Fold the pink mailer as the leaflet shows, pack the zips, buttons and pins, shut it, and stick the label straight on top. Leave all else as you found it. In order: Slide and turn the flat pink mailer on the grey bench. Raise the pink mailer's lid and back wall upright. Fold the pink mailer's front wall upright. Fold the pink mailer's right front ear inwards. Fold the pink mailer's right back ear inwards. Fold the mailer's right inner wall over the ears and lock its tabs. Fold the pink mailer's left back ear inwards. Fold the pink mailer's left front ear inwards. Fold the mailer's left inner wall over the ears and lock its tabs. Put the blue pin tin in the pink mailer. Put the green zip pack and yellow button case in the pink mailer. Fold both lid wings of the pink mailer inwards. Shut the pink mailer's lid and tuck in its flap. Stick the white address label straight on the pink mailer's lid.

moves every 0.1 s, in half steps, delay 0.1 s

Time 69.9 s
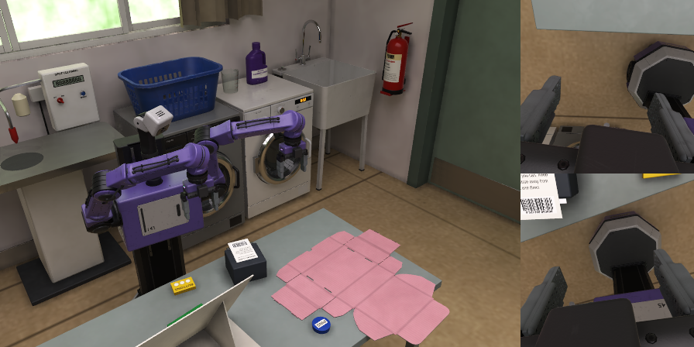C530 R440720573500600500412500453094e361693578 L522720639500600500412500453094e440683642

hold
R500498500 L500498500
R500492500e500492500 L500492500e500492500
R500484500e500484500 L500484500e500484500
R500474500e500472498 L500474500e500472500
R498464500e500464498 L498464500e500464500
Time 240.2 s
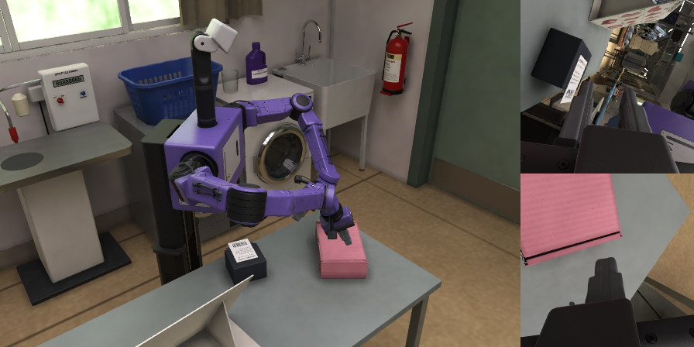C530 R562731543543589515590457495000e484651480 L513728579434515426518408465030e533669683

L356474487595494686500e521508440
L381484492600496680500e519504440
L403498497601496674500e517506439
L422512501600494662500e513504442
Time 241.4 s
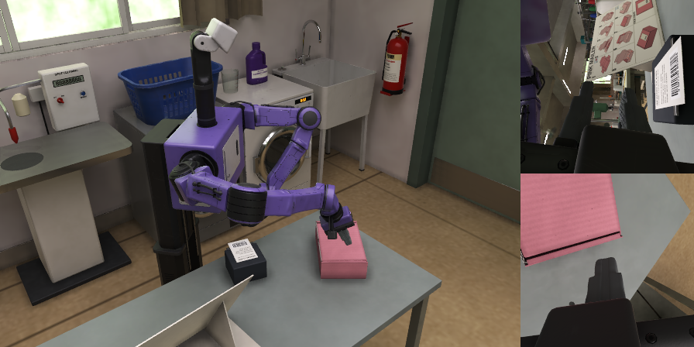C530 R562731543543589515590457495000e484651480 L476734581465495407512599491030e538671661

Le501500494
hold
hold
hold
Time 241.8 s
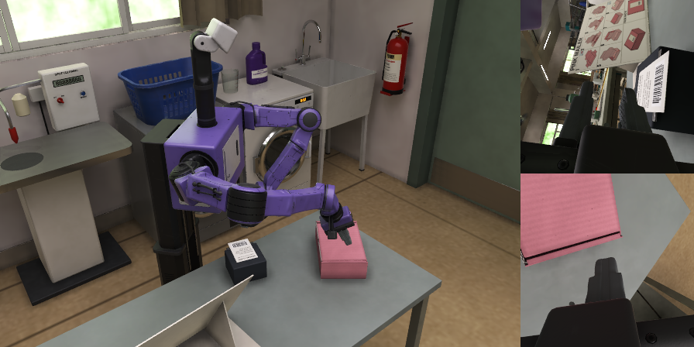C530 R562731543543589515590457495000e484651480 L475737582467500405500600500030e539671660

L502536508500502500500
L505570511
L502588510500504500500e491570486
L498582500e489566480
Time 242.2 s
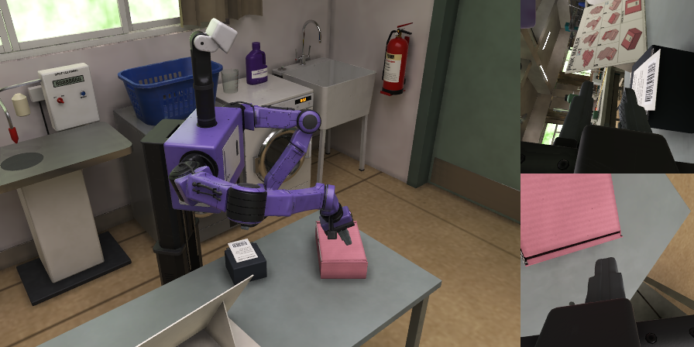C530 R562731543543589515590457495000e484651480 L475743583467500406500600500030e538677659

L493562485
L489540470
L485520460
L484510456
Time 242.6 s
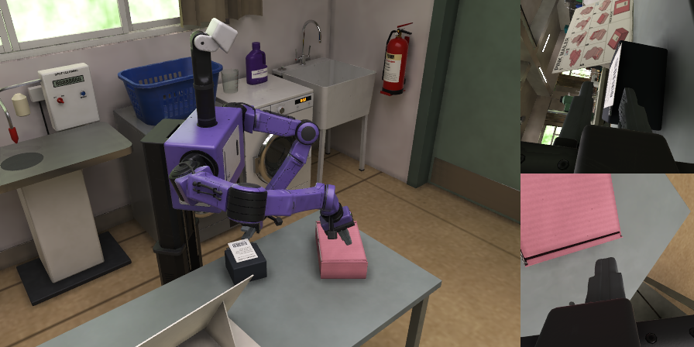C530 R562731543543589515590457495000e484650480 L475752582466499406500600499030e537684656

L489502468
hold
hold
hold
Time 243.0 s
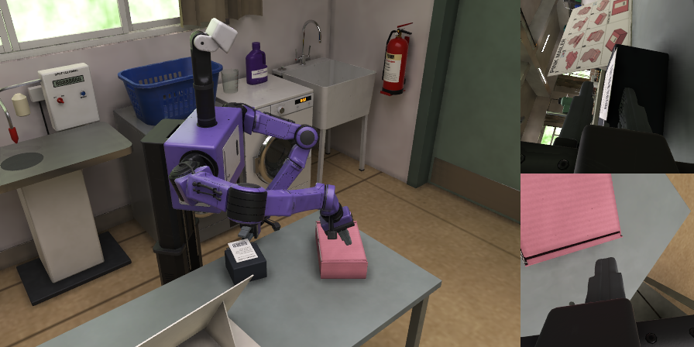C530 R562731543543589515590457495000e484650480 L473753576466500406500600500030e536687653

hold
L500500500500500500470
hold
hold
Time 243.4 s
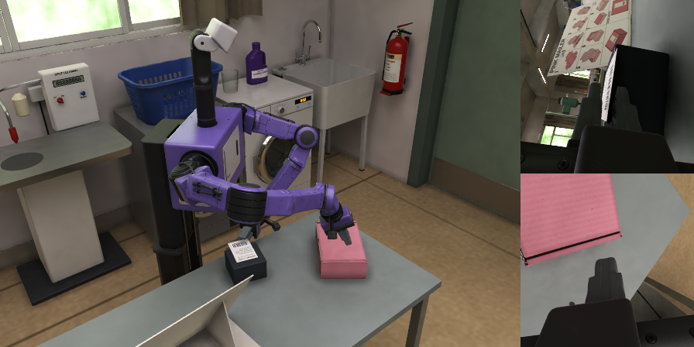C530 R562731543543589515590457495000e484650480 L473753576466500406500600500002e536687653

hold
L500498500
L500484500
L500466498e507472496
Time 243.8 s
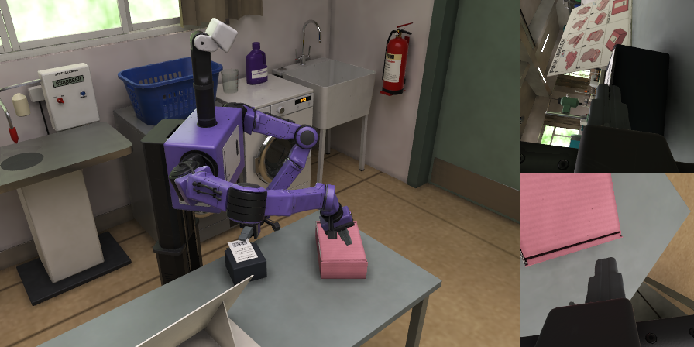C530 R562731543543589515590457495000e484650480 L473753576466500406500600500000e536687653

L503444493
L504428491
L507412484
L506406480e510424506
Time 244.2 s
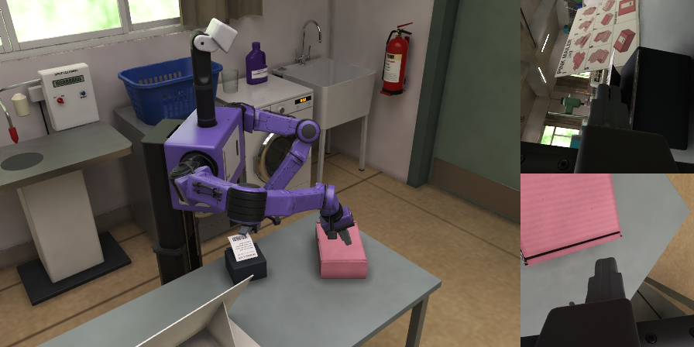C530 R562731543543589515590457495000e484651480 L473744575466500406500600500000e537681654

L503426485
hold
hold
hold
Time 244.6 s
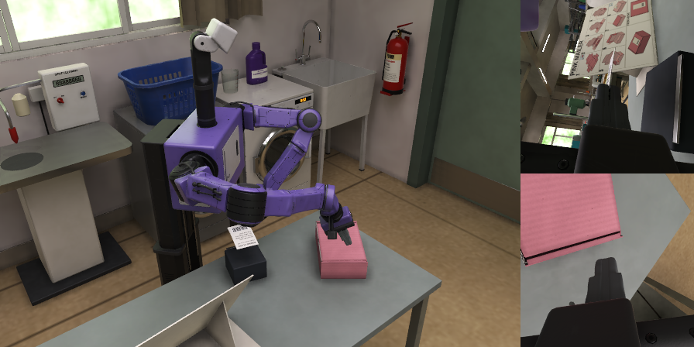C530 R562731543543589515590457495000e484651480 L474733572466500406500600500000e539670655

L500498500
hold
R500500502500500502500 L508500498500496500500
R505502513500500510500 L549502499500474500500
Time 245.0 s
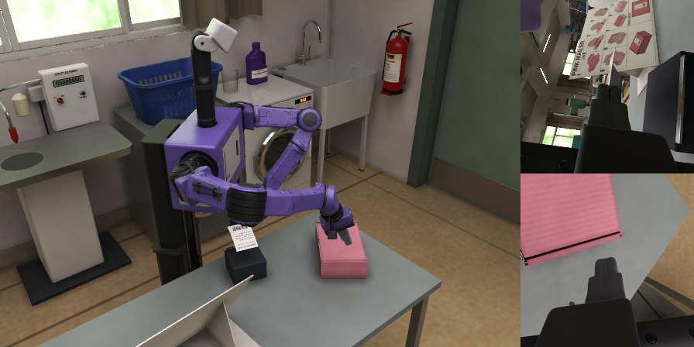C530 R562731543543589515590458495000e484651480 L474733572466500406500600500000e539670655

R510502528499500521500 L597502501500448500500e494526573
R516502542498498527500 L635502507500426500500e487538599
R518500551499498531500 L652502511500416500500e478552601
R516500552499498531500 L657504514500412500500e473560596
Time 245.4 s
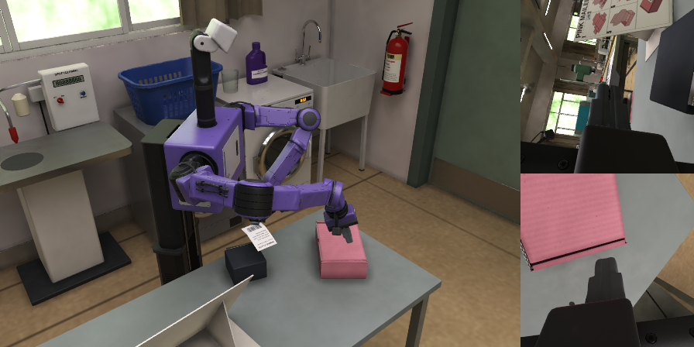C530 R564732547533593515594467496000e488650484 L488733572492500400500600500000e538673664

R515500550499500531500 L657504516500412500500e467566581
R515500548499500531500 L658504520500410500500e465570565
R515500550499498531500 L659506522500412500500e465572547
R515502550500498527500 L659512524500418502500e468568530
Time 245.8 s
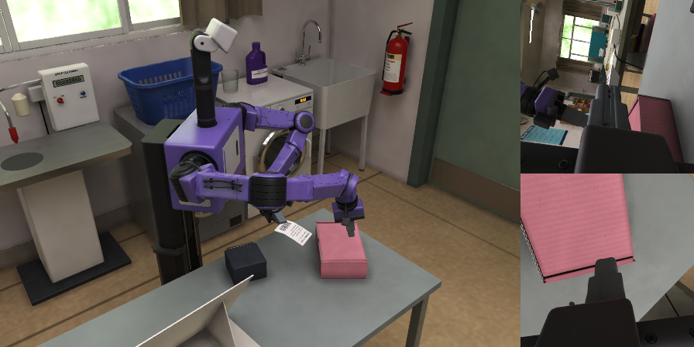C530 R567732556514598514599486496000e499651496 L516734574545499410500600499000e532685679

R513508550501498522500 L657516522500428502500e468564522
R513514548499500515500 L648526518500444500500e473552516
R511520547500500508500 L634538513502462500500
R509522547 L606548507502478500500
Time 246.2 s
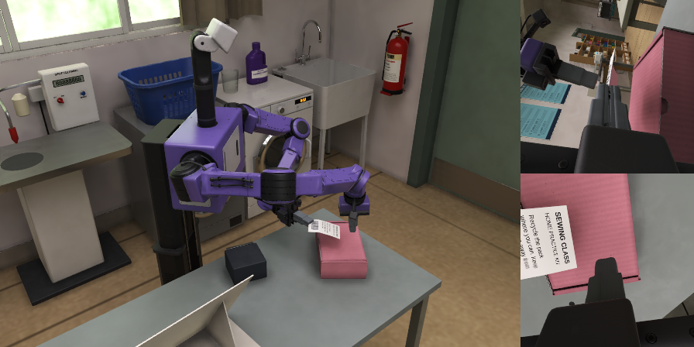C530 R569733563504599514600496497000e504653504 L538736577570500429500600500000e529692682

R509526547 L577556503
R509528547 L543560501
R508530543 L520558500
R505546532 L508542498
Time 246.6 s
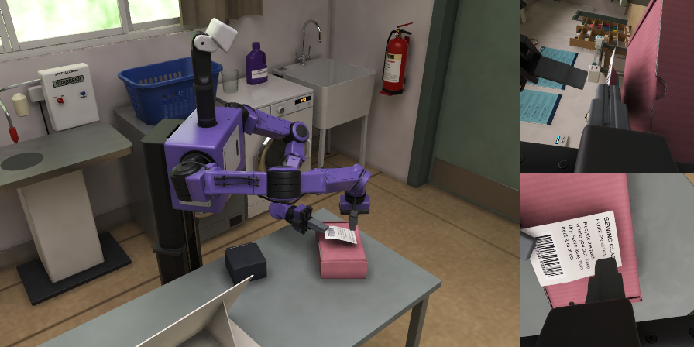C530 R570737571503599514600497497000e507655511 L550745577575500433500600500000e528696680

R502564518 L502524500
R501572506500500500500e510546516
R500570500e507544511
R500560500e503542505
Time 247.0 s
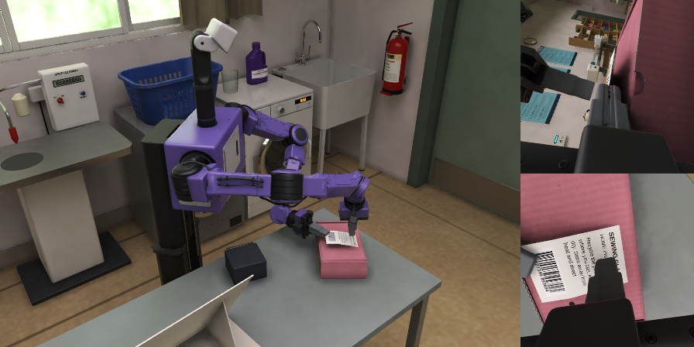C530 R571747574503599514600497497000e510660515 L550750577575500433500600500000e527699678

R500548500e504530507
R500530500
hold
R500512500
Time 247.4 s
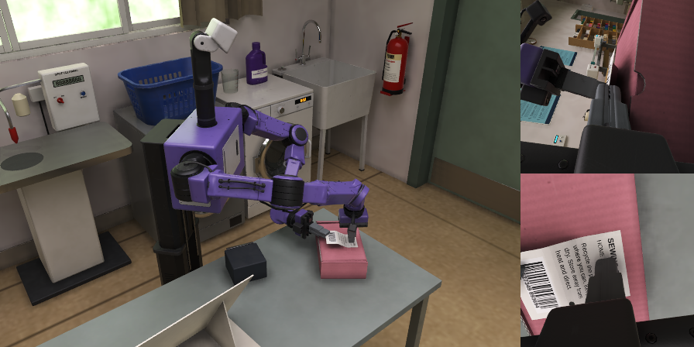C530 R571753574503599514600497497000e510665516 L550750577575500434500600500000e527699678

hold
hold
L498500500498500500514
hold
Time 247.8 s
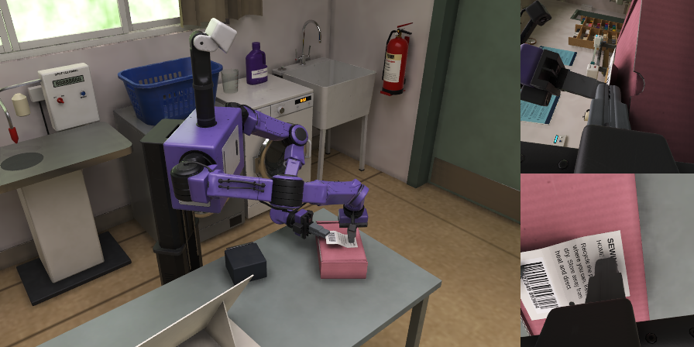C530 R571753574503599514600497497000e510665517 L550750577575500434500600501000e527699678

hold
L502508500
L492508500
L475508499
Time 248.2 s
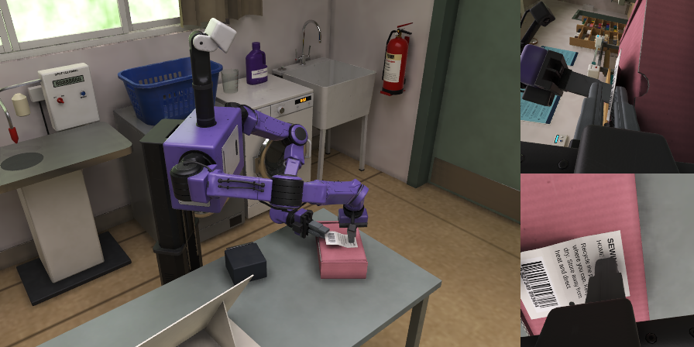C530 R571753574504599513600497497000e510666517 L550749577575500434500600500013e527698679

L453508500
L429508502e487524499
L418508508
L420506520
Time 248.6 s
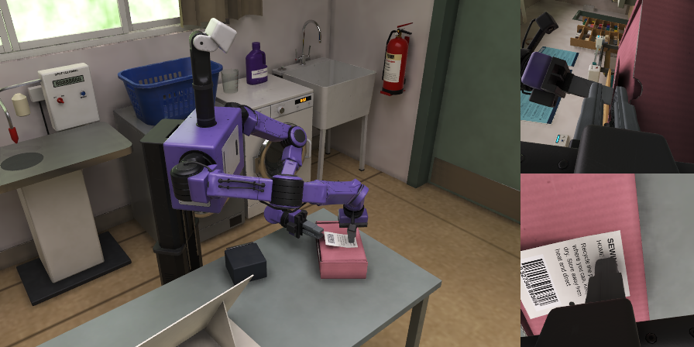C530 R571753574504599513600497497000e510666517 L541749578575500433500600500014e525702679

R500498500 L439486536500500500540
R500478500 L459464554500500500540
R488468501500500502528 L472444568500500500540
R466470502 L478432575500500500510
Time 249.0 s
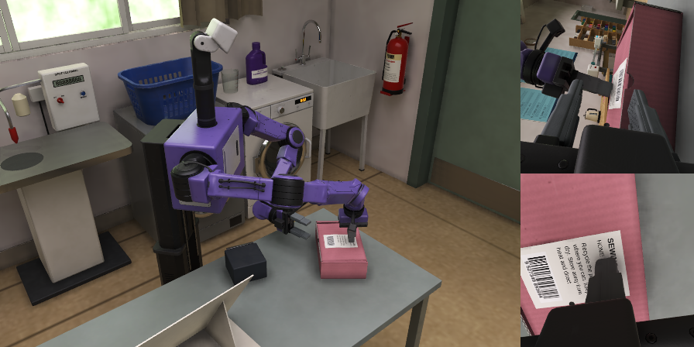C530 R571752574503599514600497497000e510665516 L533747584575500434500600500059e523702683

R441484501500500500500 L478426577e485436579
R429498502 L478426577e479432579
R438512500 L483438563
R461528501 L491460541
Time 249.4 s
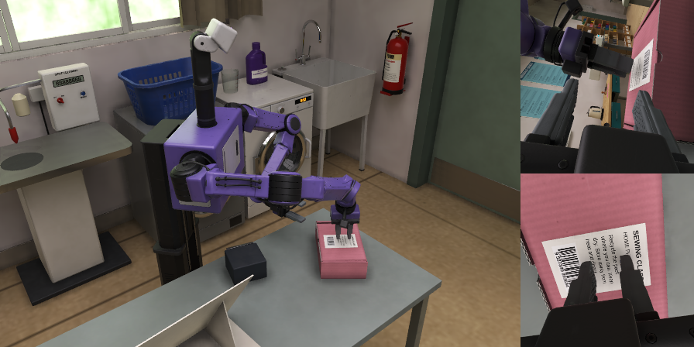C530 R562750574503599514600497497028e508660512 L530735596575501433500600501060e521693696

R482534500
R494532499
R498522500
R500512500e499514496
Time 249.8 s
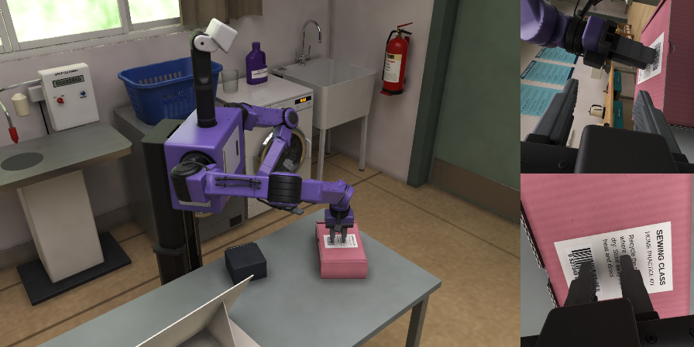C530 R559754574503599514600497497028e508660511 L529731600575500433500600500060e519688701

R500500500
R500478498
R490468500
R471470500
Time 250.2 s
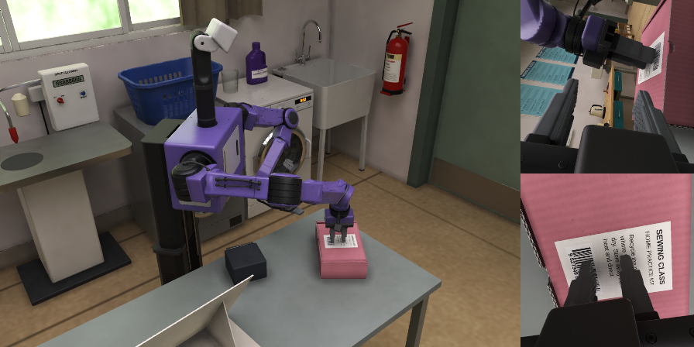C530 R559752574503599514600497497028e508660510 L529732600575500434500600500060e519688701

R463494500
R471520500
R486532501
R496532501
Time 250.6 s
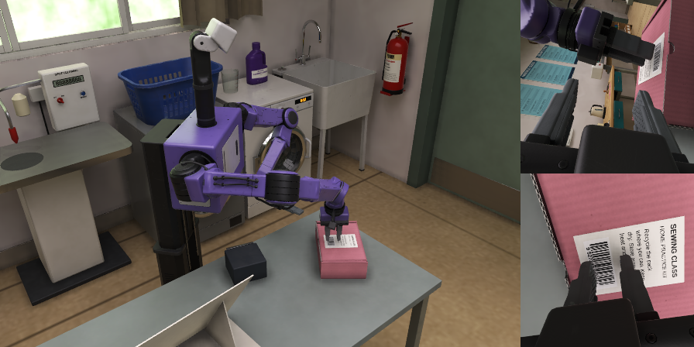C530 R554752574503599514600497497028e507657508 L529731600575500434500600500060e519688701

R500522500
hold
R500498500
R498476500e496492493
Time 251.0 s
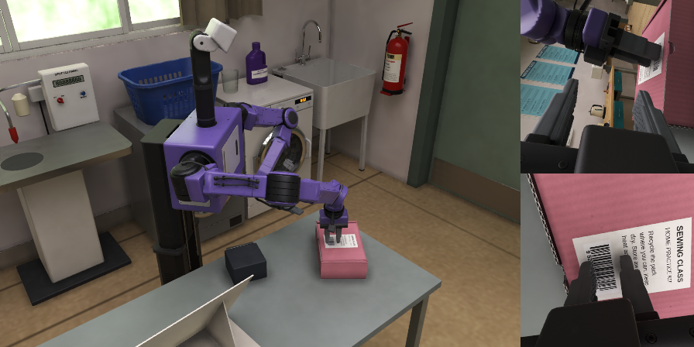C530 R554754574504599514600497497028e507658509 L528731600575500434500600500060e519688701

R498448490500500500540
R496418472502500500540
R492406446500500500540
R489408423500500500540e451452429
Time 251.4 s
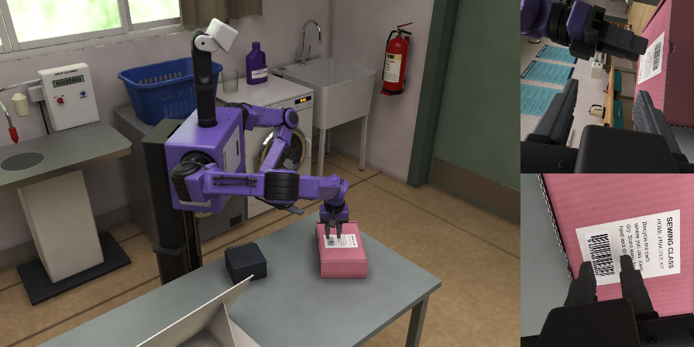C530 R554746572504599514600497497028e506655506 L529732600575500434500600500060e519688701

R488416402500500500540e443462421
R488424390500500502540
R486426384500500502528
R486426382
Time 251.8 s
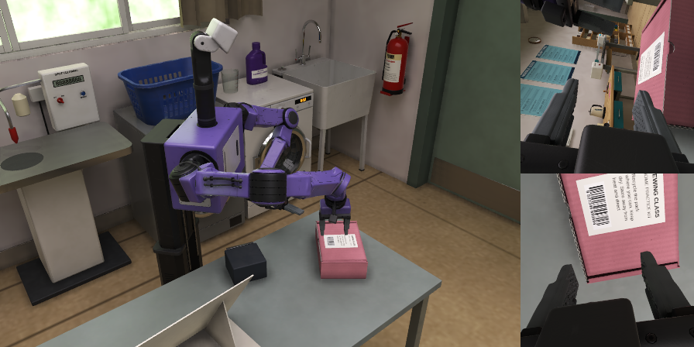C530 R552731554504599514600497497071e494647491 L529732600575500433500600500060e519688701

R486438401
R492460436 L500500500
hold
hold
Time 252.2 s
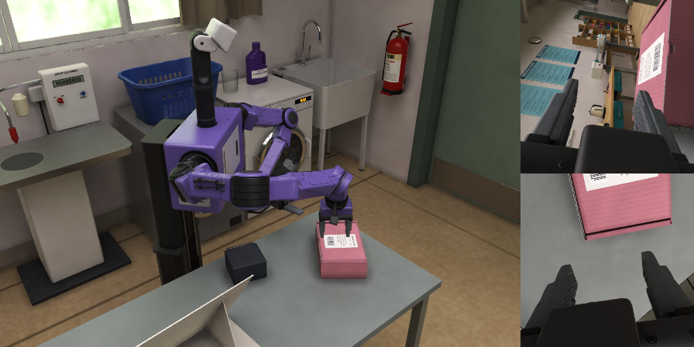C530 R550723542504599514600497497071e487644484 L529731600575500433500600500060e519688701

hold
R500500498
hold
hold
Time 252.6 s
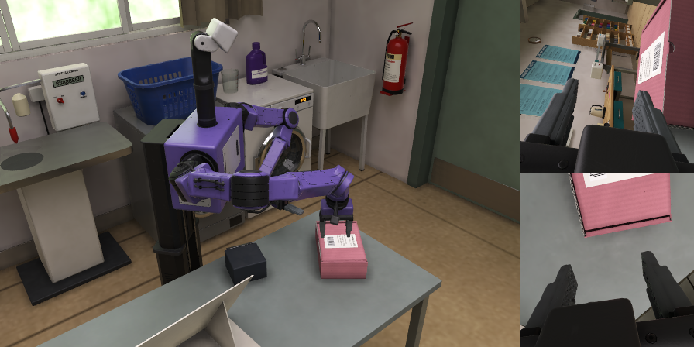C530 R550723542503599514600497497071e486644484 L529732600575500434500600500060e519688701

hold
hold
hold
hold
hold
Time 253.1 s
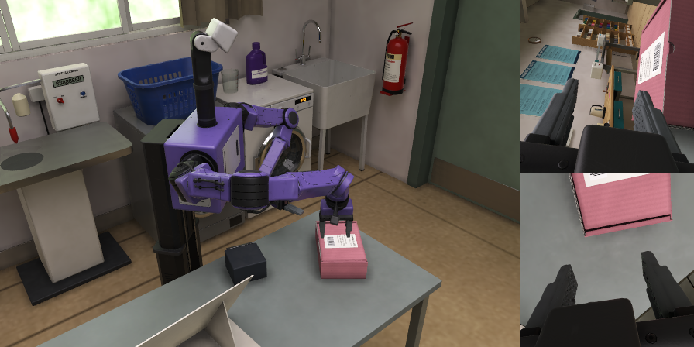C530 R550723542503599514600497497071e486644484 L529732600575500434500600500060e519688701

hold
hold
hold
hold
